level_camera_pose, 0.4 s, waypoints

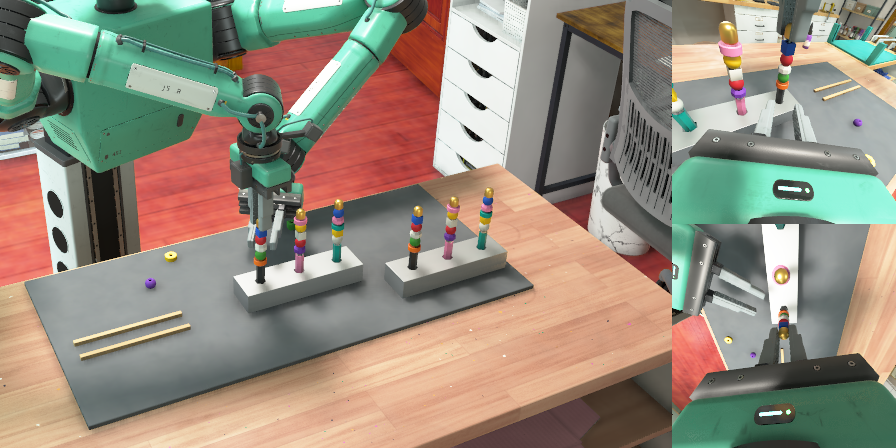R -87 866 1341, 1 100 0, 59 0 -81, 15. L -88 950 1405, -10 30 -95, -99 0 10, 27. Camera 1035, 2 54 84, 100 -4 0
R478716585501600500559500419015 L478737601490530405401500510027

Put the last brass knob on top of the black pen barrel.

R478717585501600500548500412012 L478740596497530405400500503027
